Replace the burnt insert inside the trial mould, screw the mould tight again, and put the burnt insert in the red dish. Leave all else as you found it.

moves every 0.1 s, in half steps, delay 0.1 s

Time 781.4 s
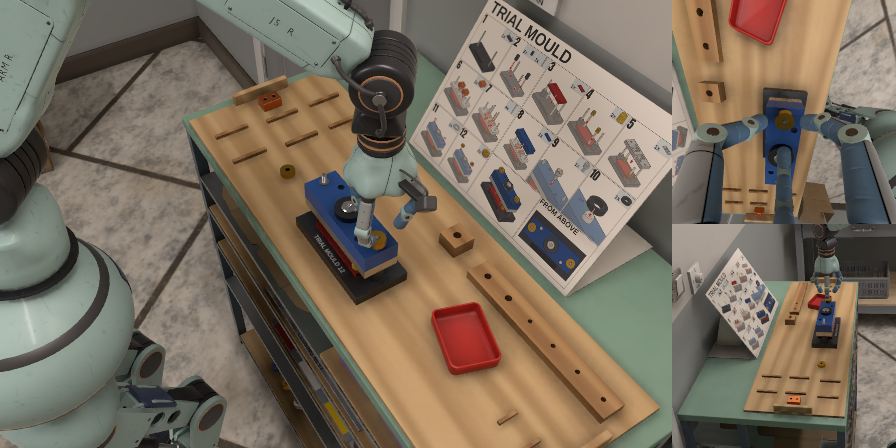C548 R509674403500600500400500492043t500470647i525515646m474515646e434568413

R500530500
R500518500
hold
R500500500
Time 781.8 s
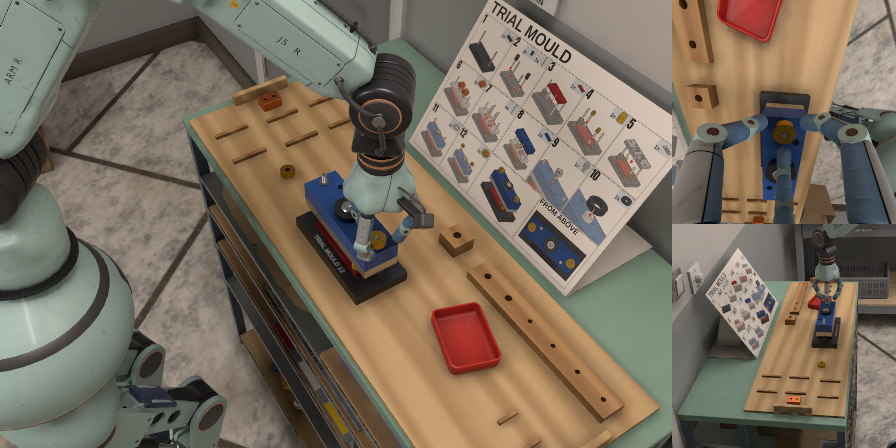C548 R509681403500600500400500493043t500470647i525515646m474515646e437570413

Rt500505500i496498500m504498500
hold
Rt500505500i496497500
Rt500505500i496497500m504498500
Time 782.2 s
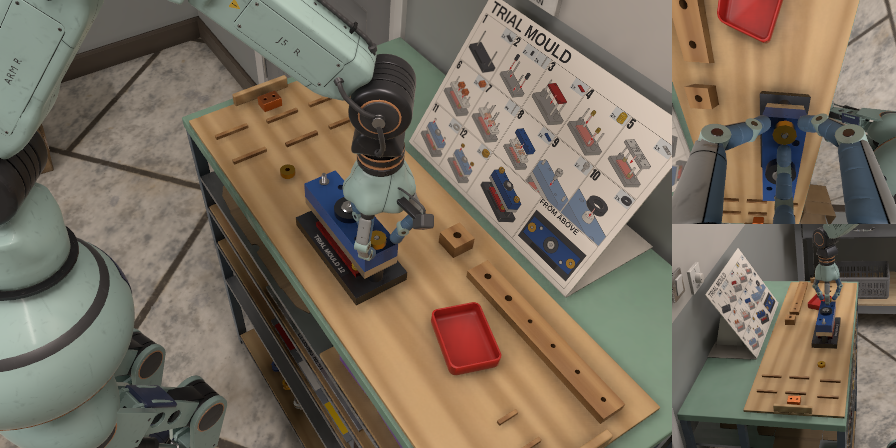C548 R509681403500600500400500493035t500475647i522513646m478513646e437570413

Rt500505500i496497500m504498500
Rt500505500i496498500m504498500
Rt500505500i496498500m504498500
Rt500505500i496498500m504498500
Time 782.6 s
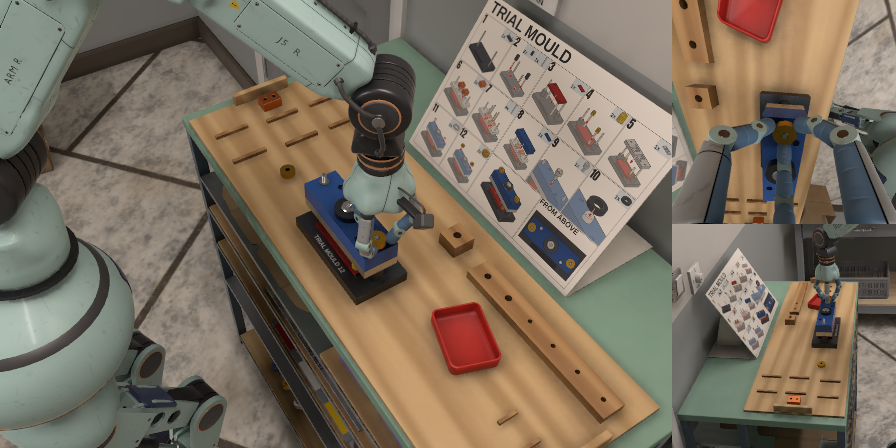C548 R509681403500600500400500493025t500481647i518510647m482511647e437570413

Rt500501499i498499499m501499499
Rt500504497i494496496m505496497
Rt500507496i490494494m509494495
Rt500509496i489494494m511494495
Ri490494495
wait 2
R500498500500450500500t500511495i486491493m513492493
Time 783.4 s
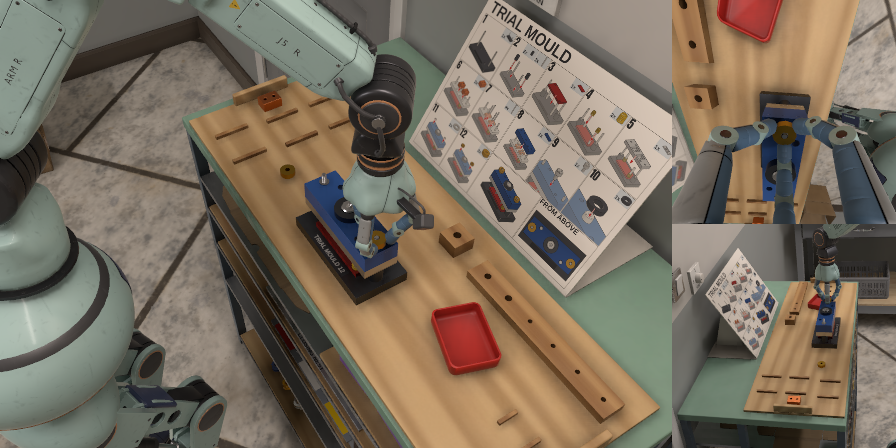C548 R509681403500600500400500493022t500482646i517510646m483510646e437570413

R500498500500400500500t500512494i485491492m514491492
R500498500500382498500i485490492m515492492
R500498500500384498500i486490492
R500498500498382500500
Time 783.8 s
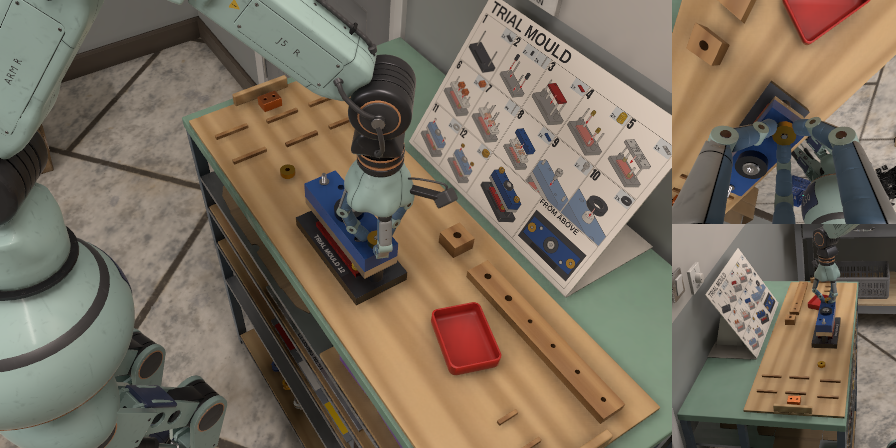C548 R509681403500600501428501430022t500482646i516510646m483510646e437570413

R500498500498380500500
R498498500500380500500
R498498500500382500500
R500498500500382500500
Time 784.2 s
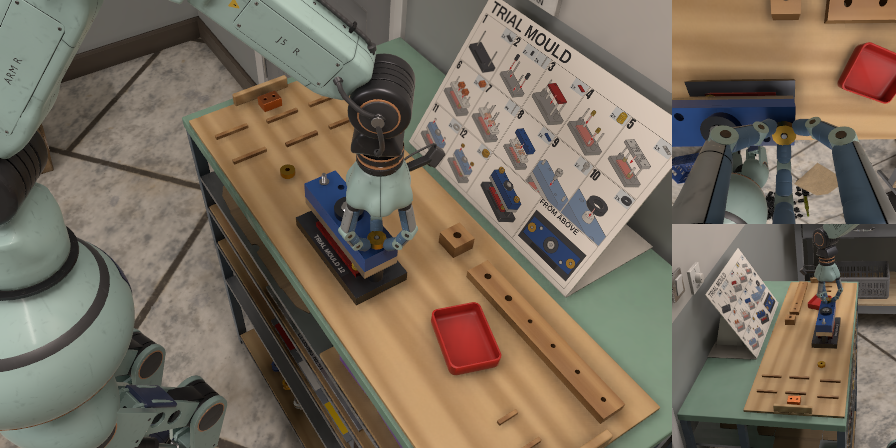C548 R509681403500600500521500402022t500482646i516510646m483510646e437570413

R500498498500382500500
R500498498500384500500
R500498498500382500500
R500498498500380500500i487489492
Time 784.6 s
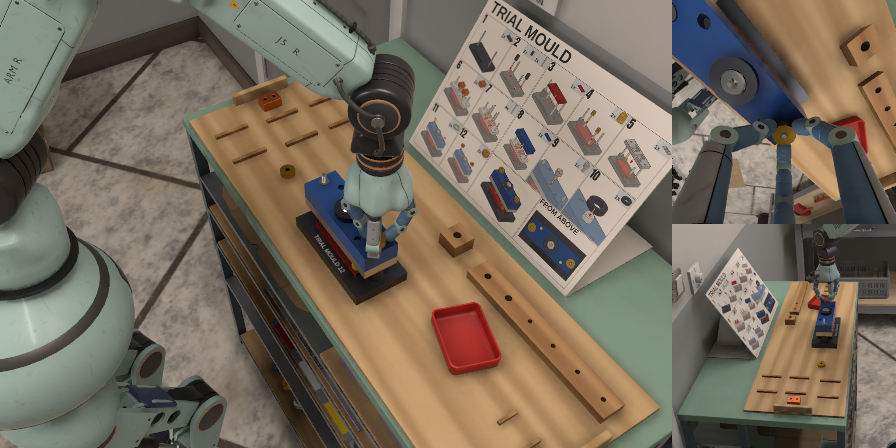C548 R509681403500600500589500455022t500482646i516510646m483510646e437570413

R500498498500382498500
R500498498500382498500
R500498500498380500500
R500498500498382500500
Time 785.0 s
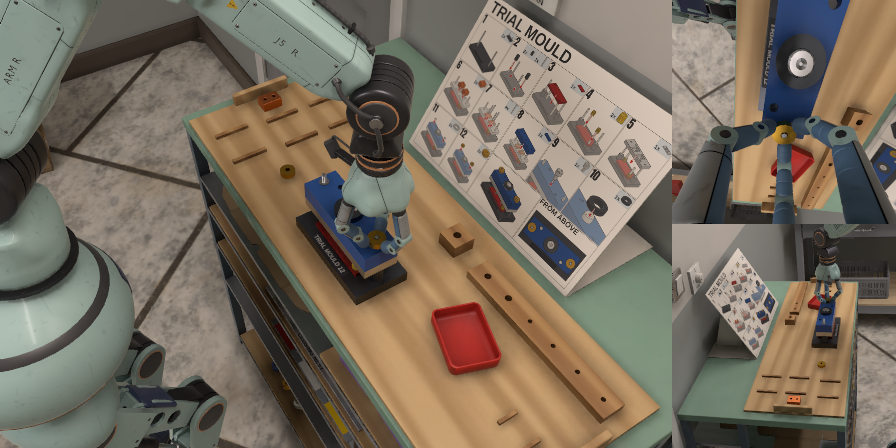C548 R509681403500600500591500540022t500482646i517509646m484510645e437570413

R500498500500380500500
R500498500500382500500
R502498500498380500500
R502498500498380500500
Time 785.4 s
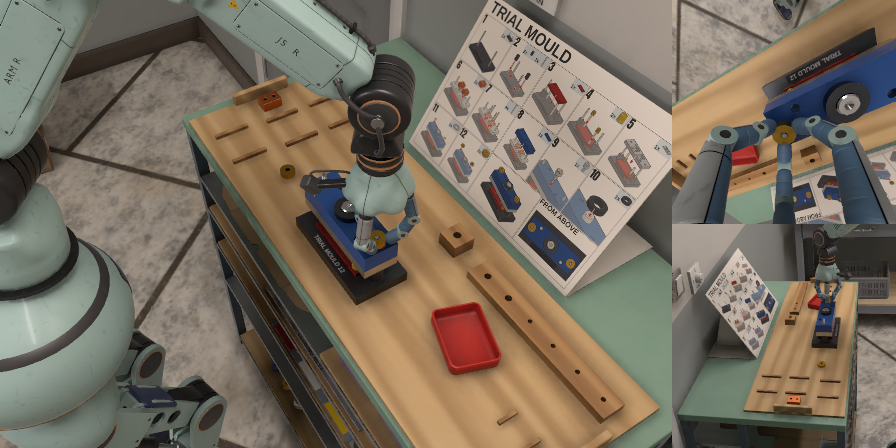C548 R509681403500600500536500593022t500482646i517509646m484510645e437570413

R500498500500380500500
R500498500500384500500
R500498500500382498500
R500498500500380498500m513491493
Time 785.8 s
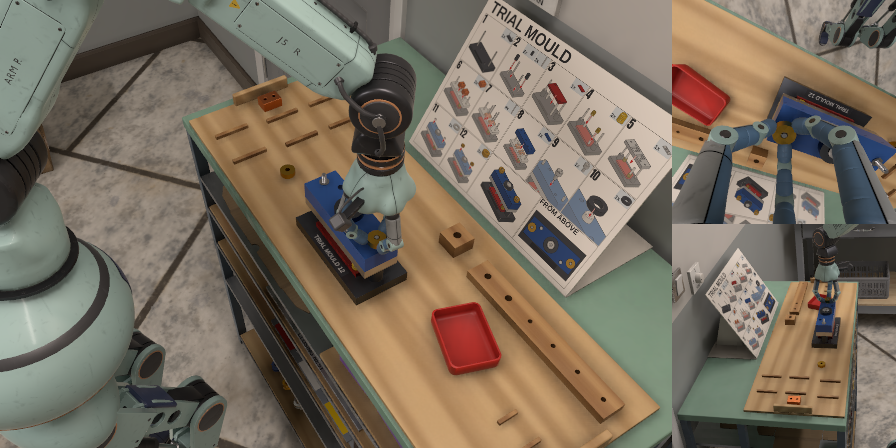C548 R509681403500600500441500581022t500482646i517509646m484510645e437570413

R500498500500388500500t500509496i489493494m510493495
R502498500500432500500t500503499i496497499m504498499
R502498500500486500500t500499500i501500500m500501500
R500500500500548500500t500497500i503501500m498502500
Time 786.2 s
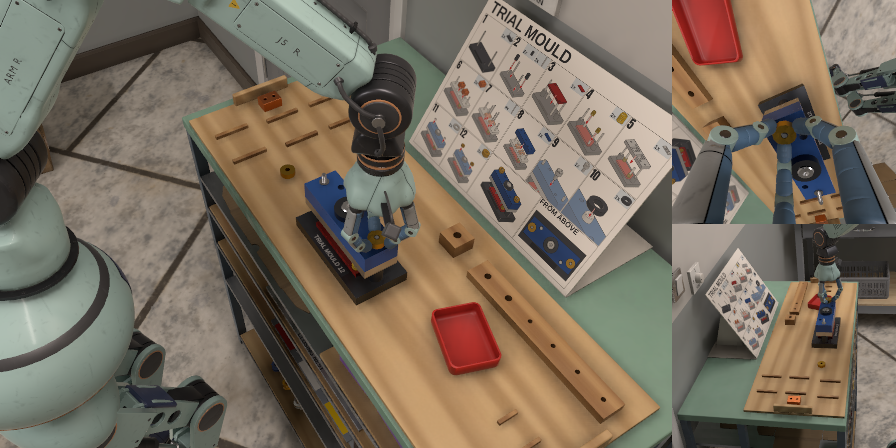C548 R509681403500600500409500542024t500481646i518510647m483511646e437570413

R500500500500594500500t500496499i503501499m497501499
R498500500500614500500t500497500
R498500500500618500500t500498500m499500500
R500500500500616500500t500498501i501501501m499501501
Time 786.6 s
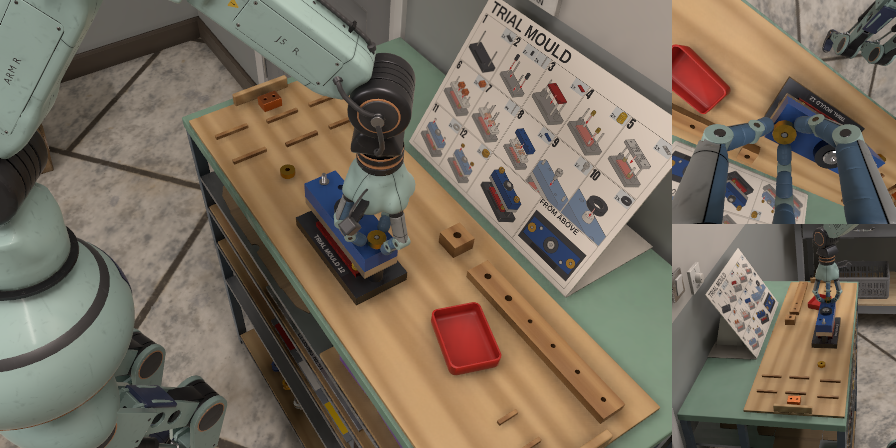C548 R509681403500600500466500594030t500477646i520511646m480512645e436570413

R500500500502616500500m499501501
R500500500502618500500i501501501m499500501
R500500500500618502500t500499500m499500500
R500500500500618502500
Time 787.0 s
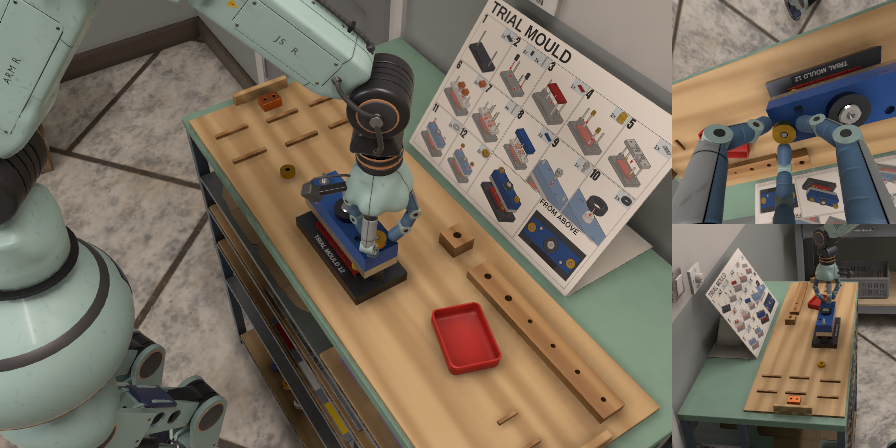C548 R509681403500600500551500586033t500476647i521512647m479512647e436570413

R500502500500618500500
R500500500502620500500
R500500500502618500500
R500500500500618500500
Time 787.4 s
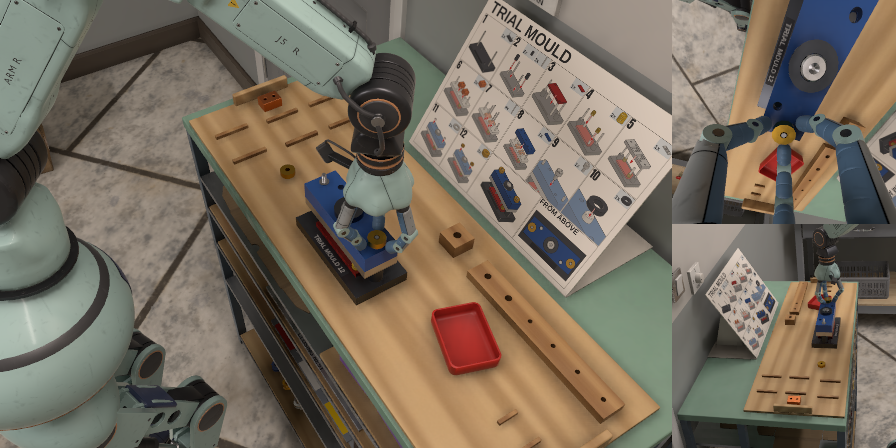C548 R509681403500600500597500525033t500475646i521512647m479512646e437570413

R500500500500618500500
R500500500500618500500
R500500500500616500500
R500500500502618500500
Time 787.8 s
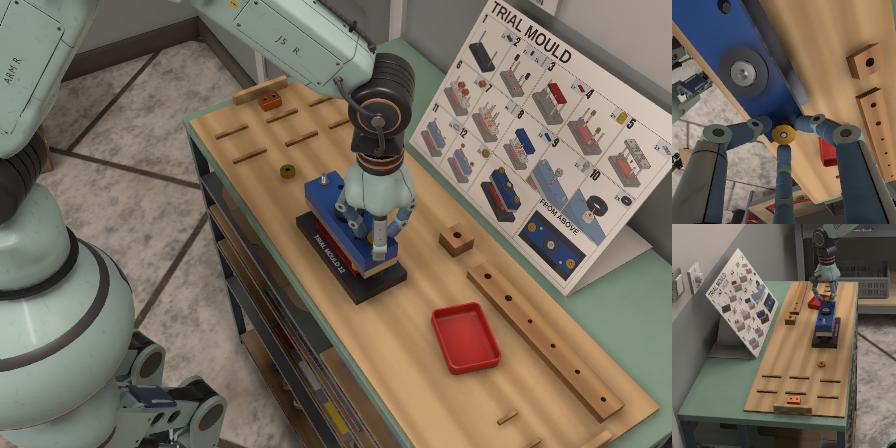C548 R509681403500600500574500433033t500475646i521512647m479512646e437570413

R500500500502620500500
R500500500500616500500
R500500500500618500500
R500500500500618500500
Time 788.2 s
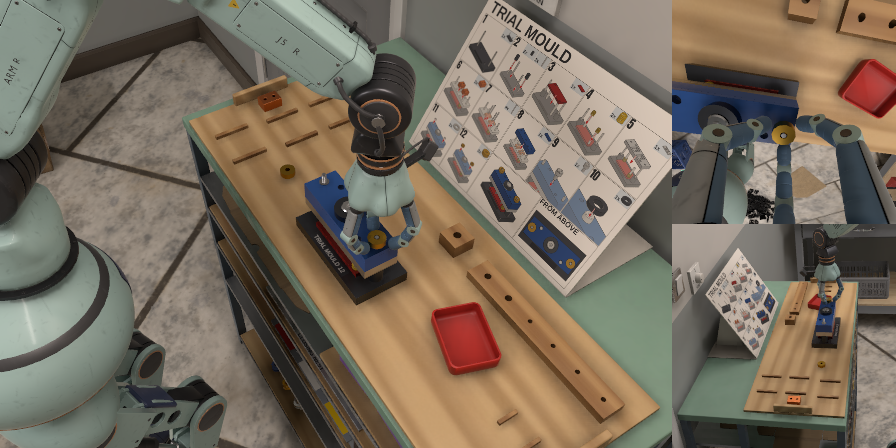C548 R509681403500600500493500400033t500475646i521512647m479512646e437570413

R500500500500618500500
R500500500500618500500
R500500500500618500500
R500500500500616500500
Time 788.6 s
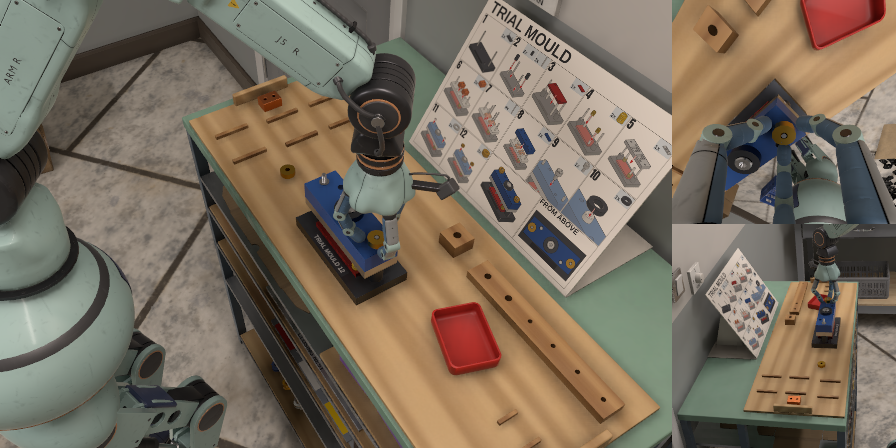C548 R509681403500600500418500443033t500475646i521512647m479512646e437570413

R500500500500610500500t500505500i495498500m504498500
R500500500500570500500
R500500500500526500500t500505500i495497500m504498500
Rt500505500i495497500m504498500
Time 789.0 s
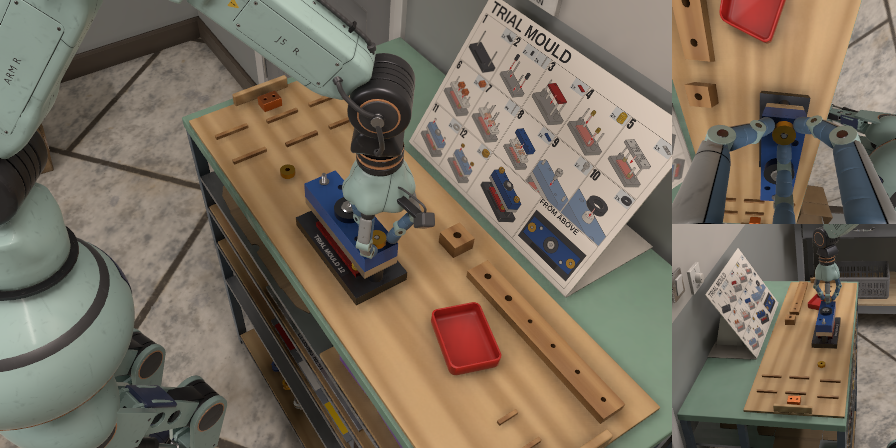C548 R509681403500600500400500492026t500479647i518510647m482511646e437570413

Rt500501500i499499500m500499500
Rt500505498i493496496m506496497
Rt500510495i487492492m512492493
R500500500500492500500t500513494i484491491m516491492
R500498500500452500500t500511495i486492493m514492493
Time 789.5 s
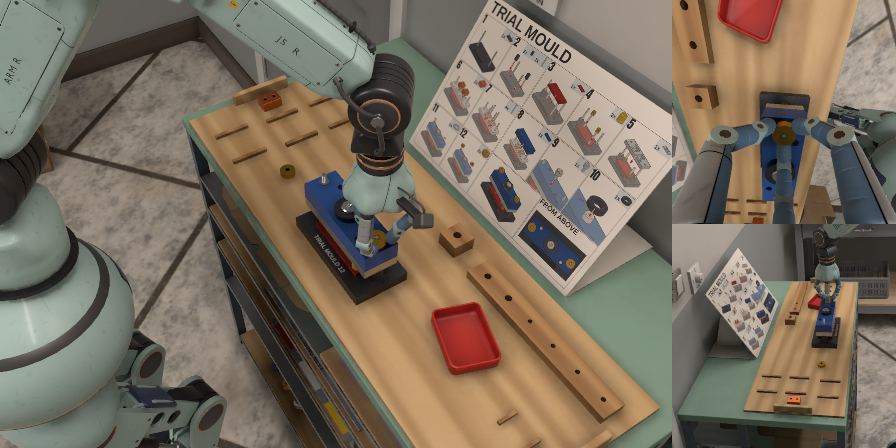C548 R509681403500600500400500492022t500481646i516509646m483510646e437570413

R500498500500406500500t500510495i487492493m513494494
R500498500500386500500t500509496i488492494m512495495
R500498500500380500500i489492494
R500498500500380500500t500508496m512496495
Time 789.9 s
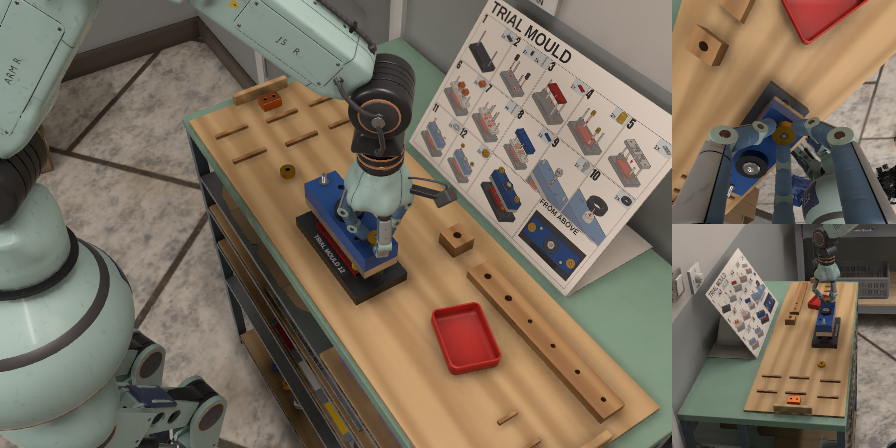C548 R509681403500600500436500423022t500481646i515510646m483509646e437570413

R500498500500382500500i490492494
R500498500500382498500
R500498500500380498500
R500498500500380500500i490493495m511496495
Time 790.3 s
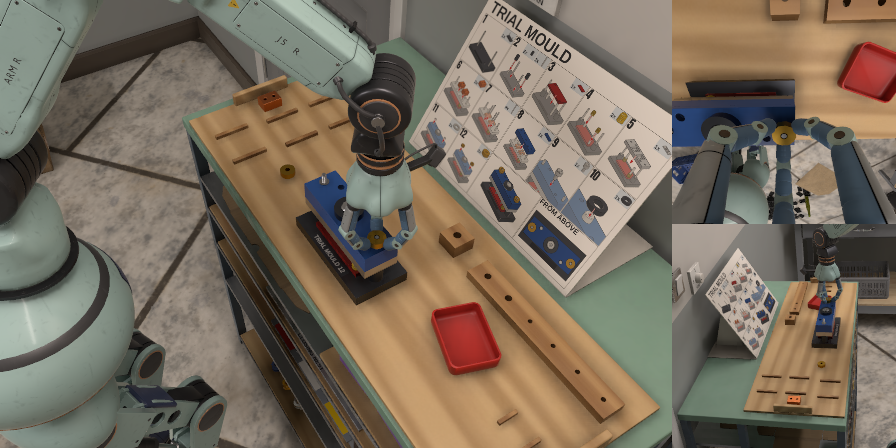C548 R509681403500600500520500402022t500481646i516509646m483509646e436570413

R500498500498380500500
R500498500498380500500
R500498500500382500500
R500498500500382500500
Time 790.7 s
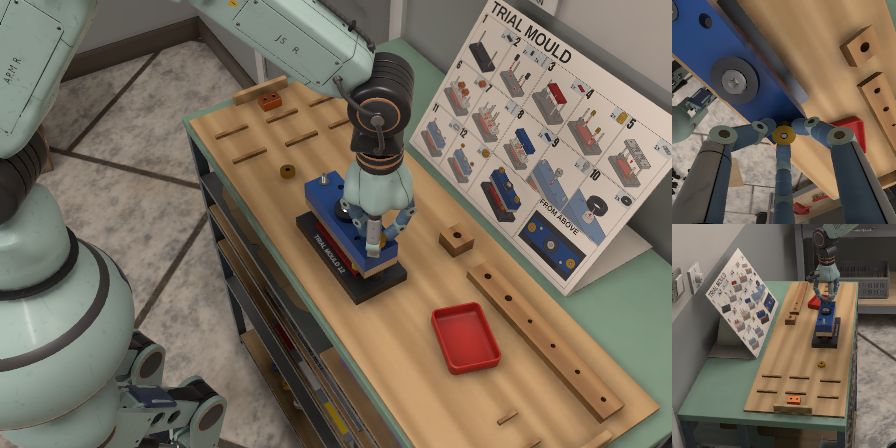C548 R509681403500600500584500445022t500481646i516509646m483509646e436570413

R500498500500382500500
R500498500500382500500
R500498500500382500500
R500498500500382500500
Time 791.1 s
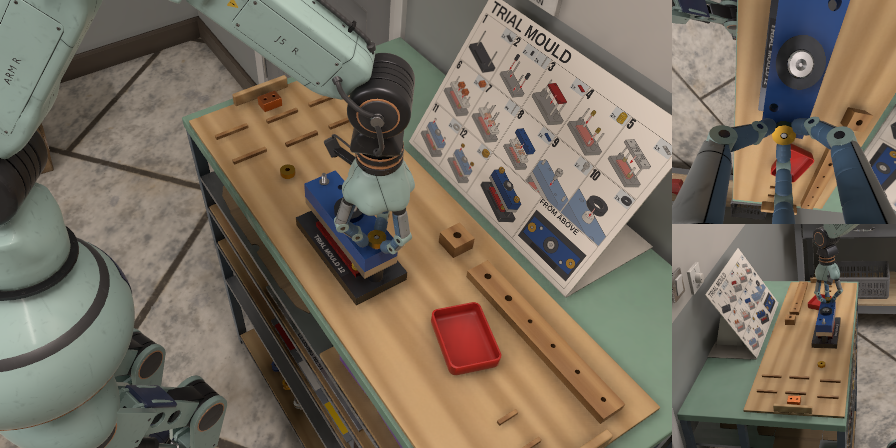C548 R509681403500600500591500541022t500481646i516509647m483509646e436570413

R500498500498382500500
R500498500498382500500t500508497i490492495m511497495
R500498500500380500500
R500500500500382500500
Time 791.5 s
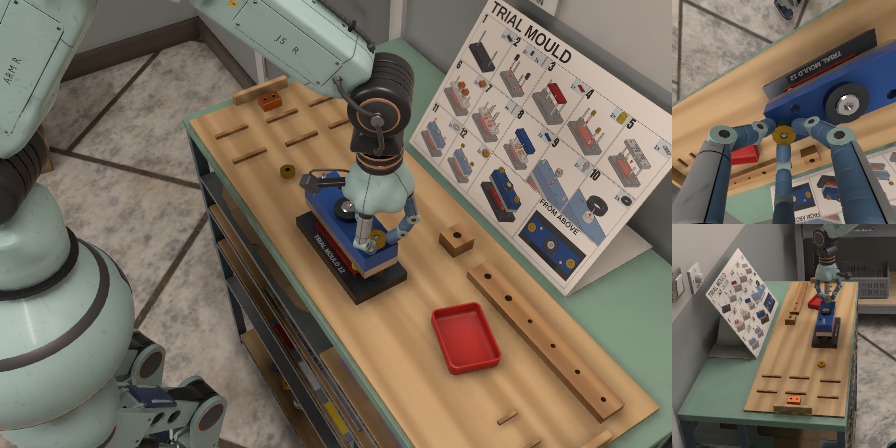C548 R509681403500600500536500593022t500481646i516509647m483509646e436570413

R500500500500380500500
R500498500500382500500
R500498500500382498500
R500498500498380498500
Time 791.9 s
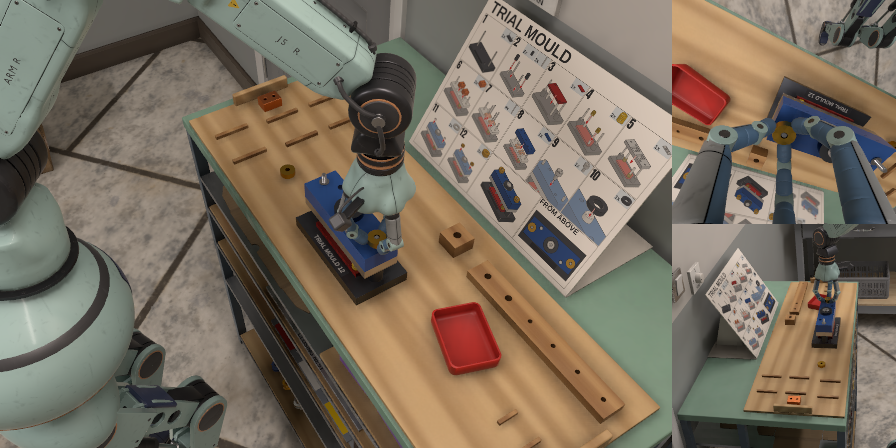C548 R509681403500600501441500580022t500481646i516509647m484510646e436570413

R500498500498388500500t500506498i492495496m508497497
R500500500500432500500t500502499i497498499m503499499
R500500500500486500500t500499500i501501500m499501500
R500498500500548500500t500497500i503501500m497502500
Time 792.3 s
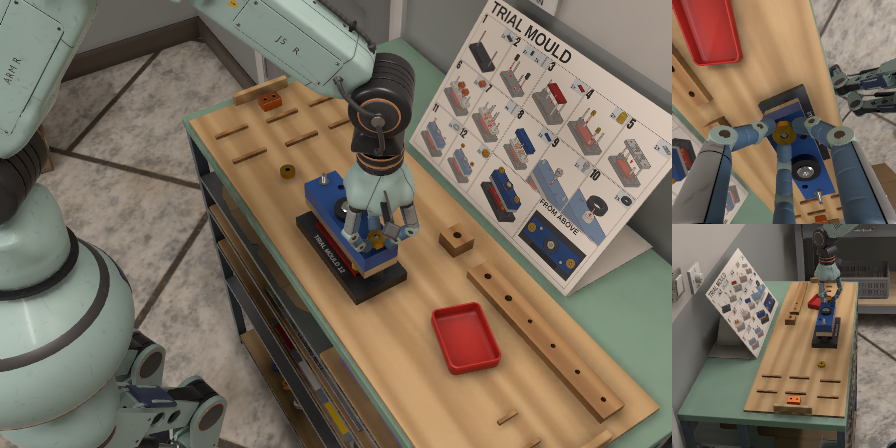C548 R509680403500600500409500542024t500480647i517510647m482510646e436570413

R500500500500594500500t500496500i504502500m497502500
R500500500500616500500
R500500500502618500500
R500500500502618500500t500499500i502501500
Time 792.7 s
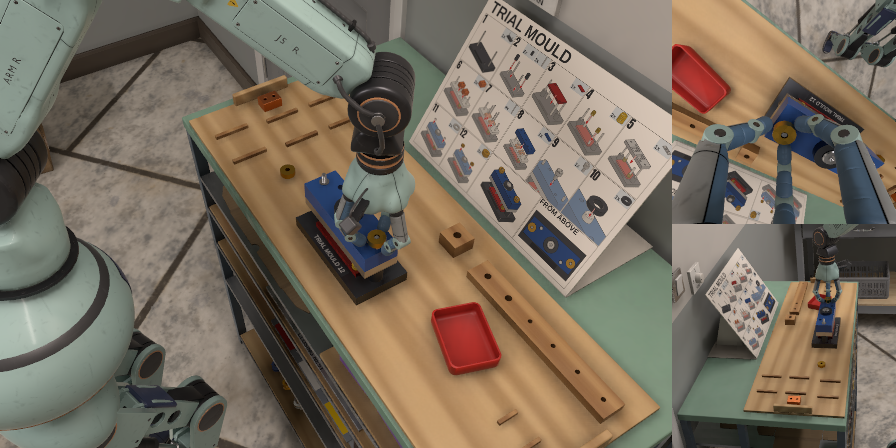C548 R509680403500600500465500594032t500476647i521511647m480512646e436570413

R500500500500618500500m499500500
R500500500500620500500
R500500500502618500500
R500500500502616500500
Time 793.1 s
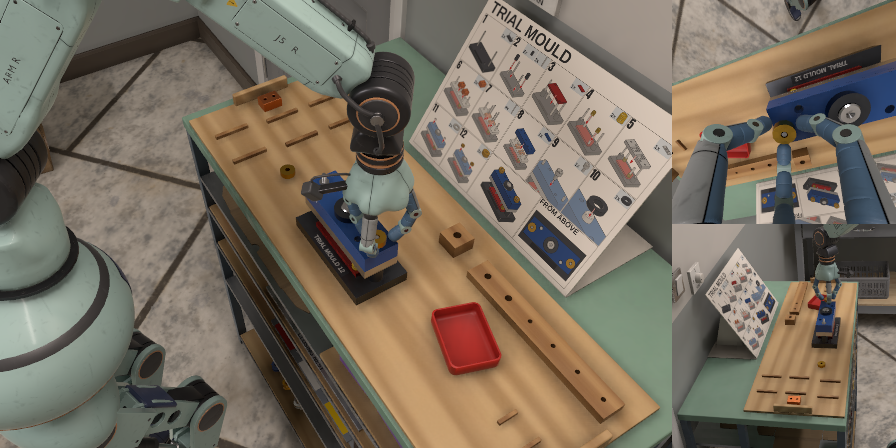C548 R509680403501600500550500586033t500476647i522512647m479512646e436570413

R500500500500620502500
R500500500500620502500
R500500500502616500500
R500500500502616500500
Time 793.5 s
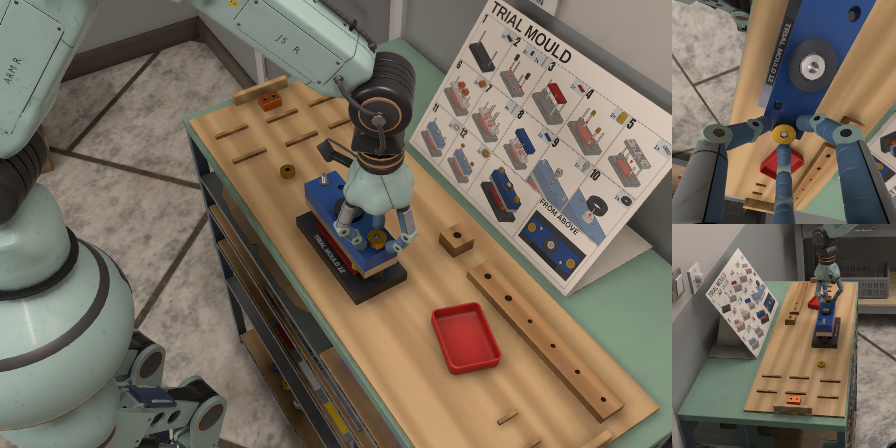C548 R509680403500600500599500514034t500476647i522512647m479512646e436570413

R500500500500618500500
R500500500500620500500
R500500500500618500500
R500500500500618500500
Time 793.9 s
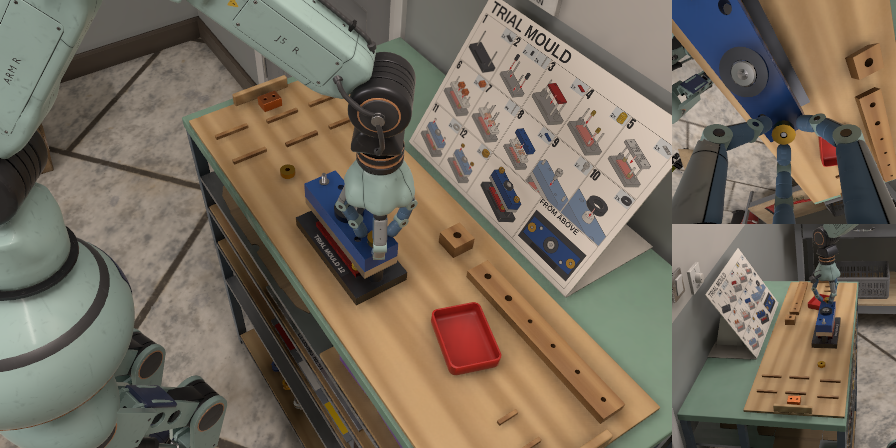C548 R509680403500600500574500432034t500476647i522512647m479512646e436570413

R500500500500618500500
R500500500500616500500
R500500500502618500500
R500500500502620500500
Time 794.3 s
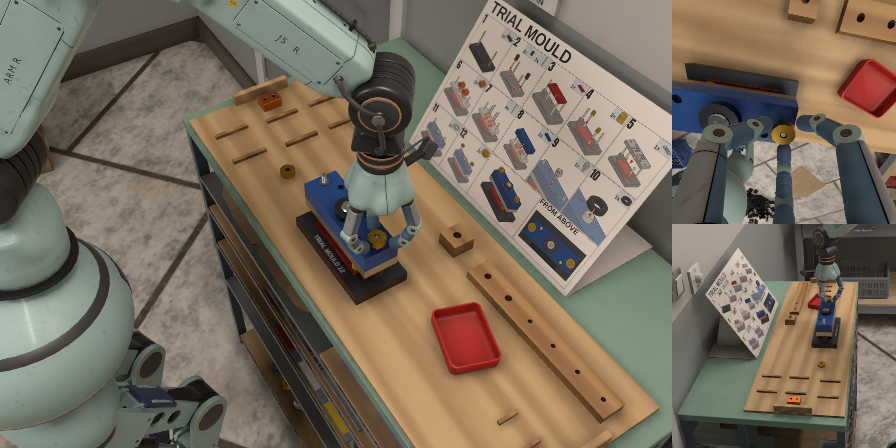C548 R509680403500600500505500400034t500476647i522512647m479512646e436570413

R500500500500618500500
R500500500500618500500
R500500500500616500500
R500500500500618500500
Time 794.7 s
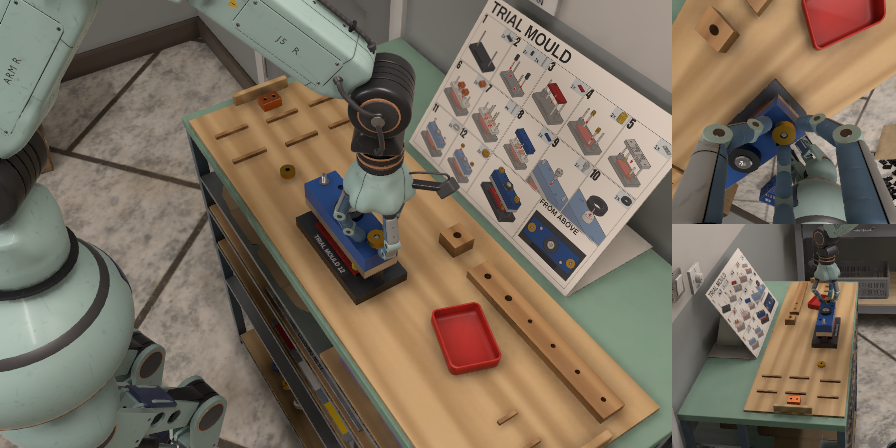C548 R509680403500600500418500443034t500476647i522512647m479512646e436570413

R500500500500610500500t500505500i494498499m504498500
R500500500500570500500
R500500500500526500500t500505500i495497500m504498500
Rt500505500i496497500m504497500
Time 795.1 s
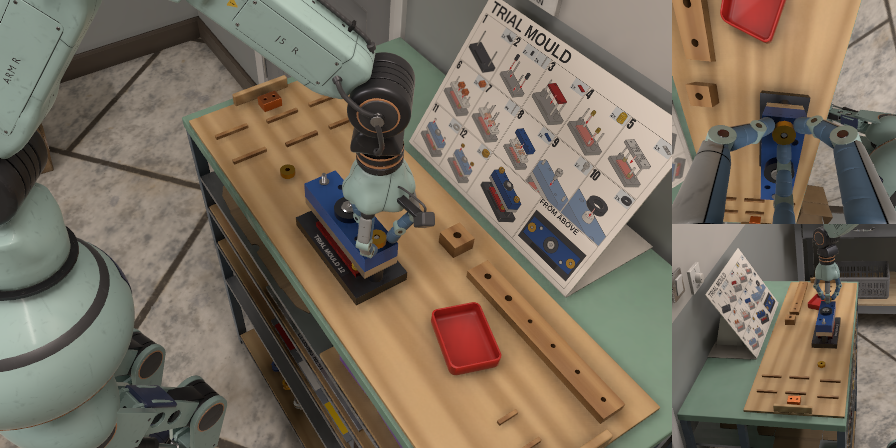C548 R509680403500600500400500493025t500480647i518510647m482511647e436570413

Rt500501500i499499500m501499500
Rt500504498i495497497m505497497
Rt500507496i490495495m509495495
R500500502500492500500t500509496i488494494m511494494
R500500502500450500500
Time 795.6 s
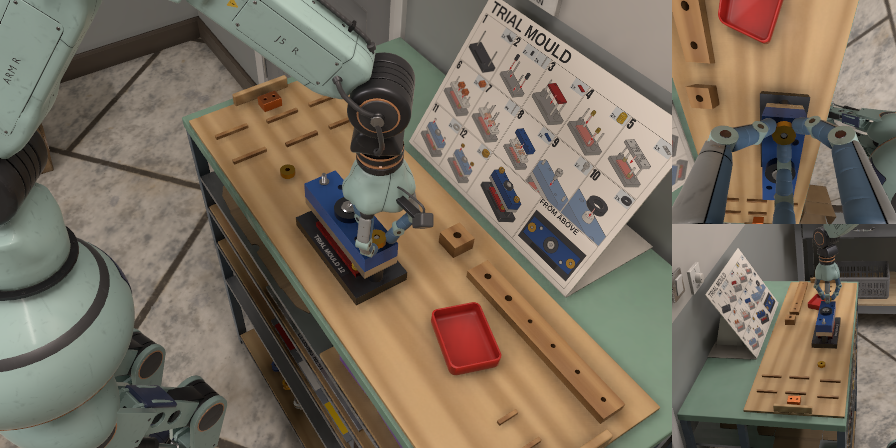C548 R509681403500600500400500490022t500482646i517509646m483510646e436570413

R500500500500406500500t500506497i491495495m508495496
R498498500500384500500t500507497i490495495m509494496
R498498502500380500500m510494495
R498500502498382500500t500508496m511495495
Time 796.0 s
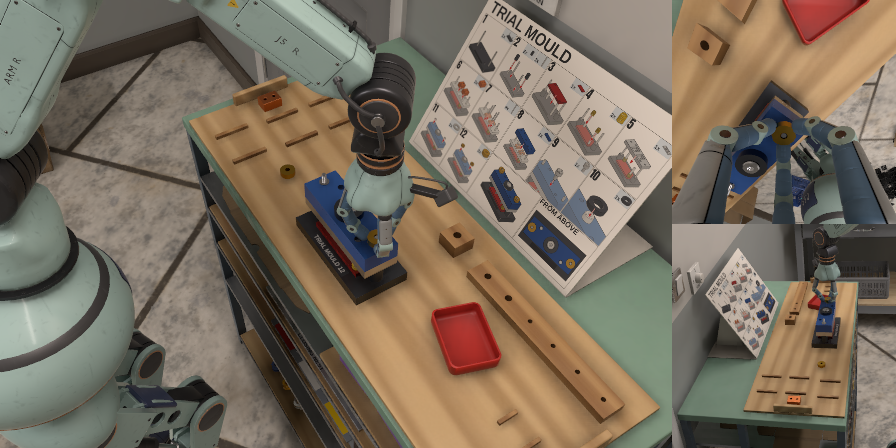C548 R509680403500600500436500423022t500481646i516509646m483509646e436570413

R498498500498382500500
R498498500500382500500
R498500500500380500500
R498498500500382500500
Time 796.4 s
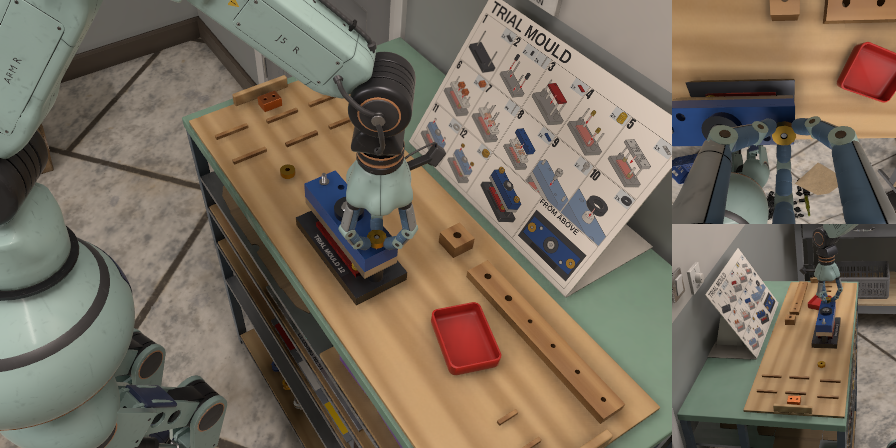C548 R509681403500600500520500402022t500482646i516510646m483509646e436570413

R498498500500380500500
R498498500500382500500
R498498498500382500500
R500498498500380500500
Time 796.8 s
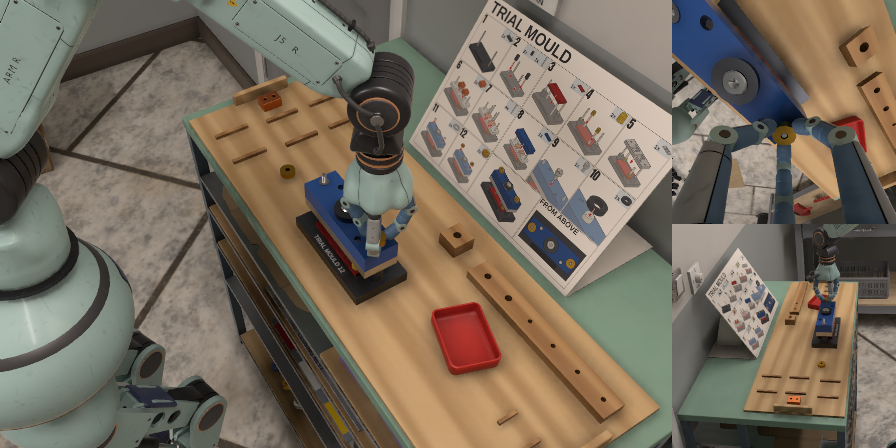C548 R509680403500600500589500455022t500482646i516510646m483510646e436570413

R500498498500382500500
R500498498498380500500
R500498498498380498500
R500498500500384500500
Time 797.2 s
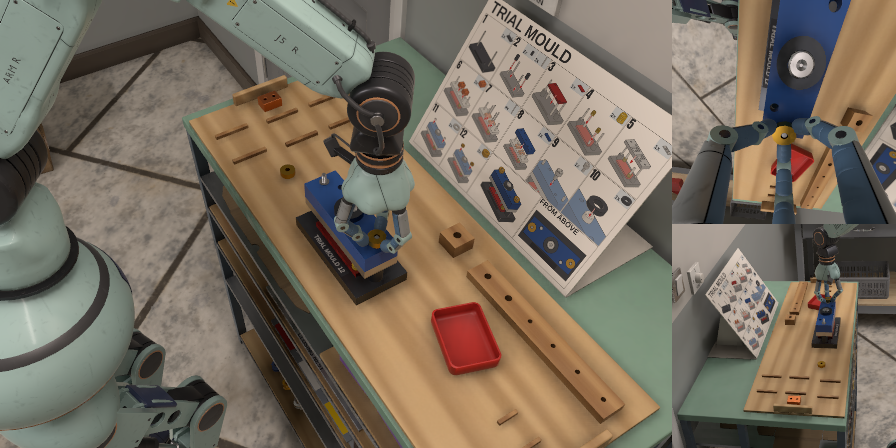C548 R509680403500600500591500541022t500482646i516510646m483510646e436570413

R500498500500382500500
R502500500500380500500
R502498500498380500500
R502498500498380500500
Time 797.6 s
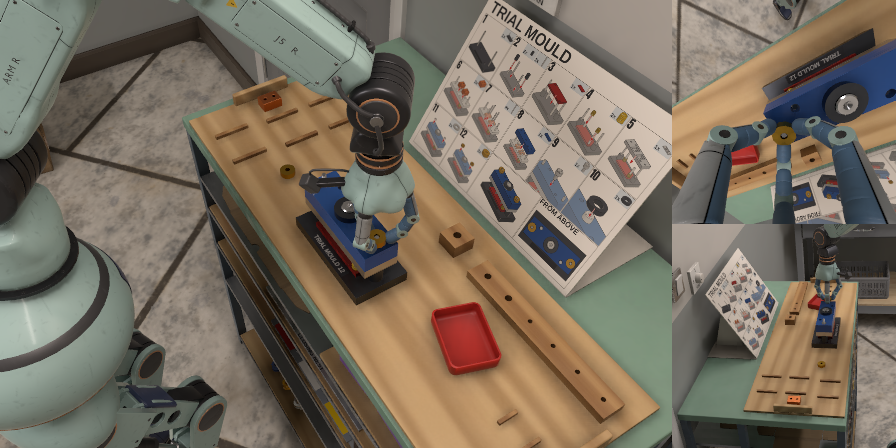C548 R509680403500600500525500597022t500482646i516510646m483510646e436570413

R502500500500380500500
R500498500500382500500
R500498500500382498500
R500500502500384498500
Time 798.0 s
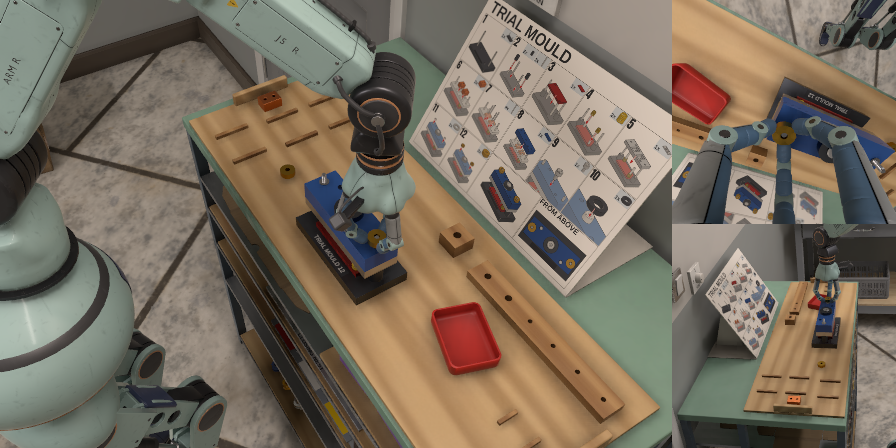C548 R509680402500600500449500586022t500482646i516510646m483510646e436570413

R500498502498392500500t500506498i492495496m508497496
R500498502498430500500t500502499i497498499m503499499
R500500502500484500500t500499500i501501500m499501500
R500500500502546500500t500497500i503502500m497502500
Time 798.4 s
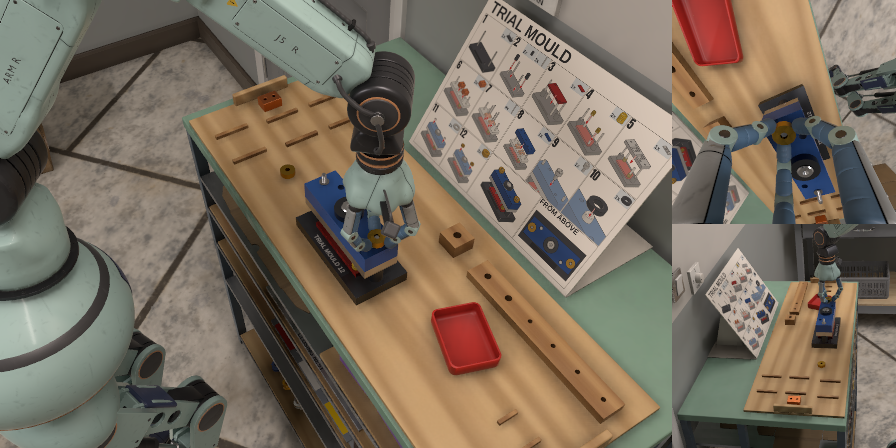C548 R509680403500600500409500541024t500480646i518510646m483510646e436570413

R500500500500594500500t500497500i503502500m497502500
R500500500500616500500
R500500500500620500500t500498500
R500500500502618500500t500498500i501501500m499500500
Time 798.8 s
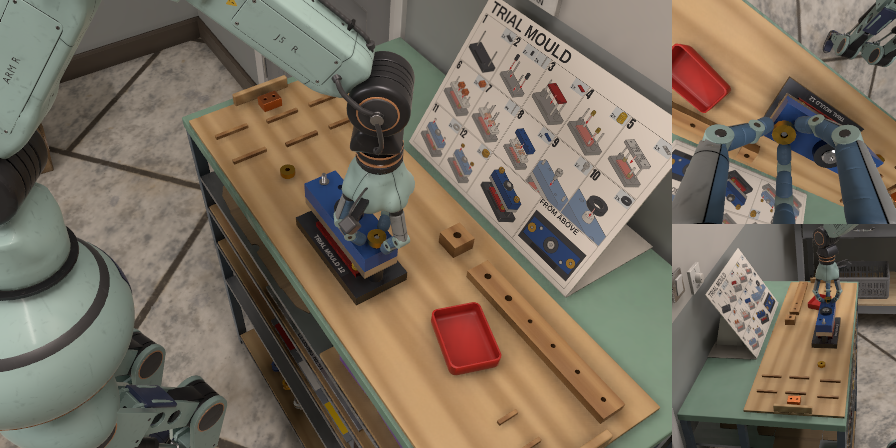C548 R509680403500600500466500594031t500477646i520512646m480512646e436570413

R500500500502616500500i501501500
R500500500502620500500m499501500
R500500500500618502500t500499500
R500500500500620502500
